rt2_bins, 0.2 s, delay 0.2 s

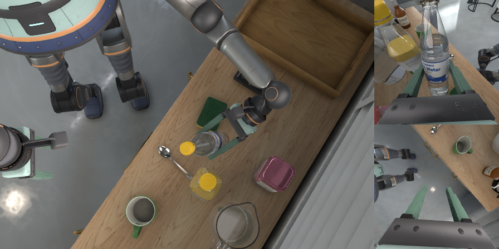R 489 14 336, -1 0 -100, 100 -8 -1, 50. L 488 357 123, 29 -77 -58, -94 -34 -2, 57. Camera 624 279 1039, -21 4 -98, 19 98 0

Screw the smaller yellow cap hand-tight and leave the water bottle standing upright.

0 128 127 127 128 128 175 95 127 96 130 101 117 149 89
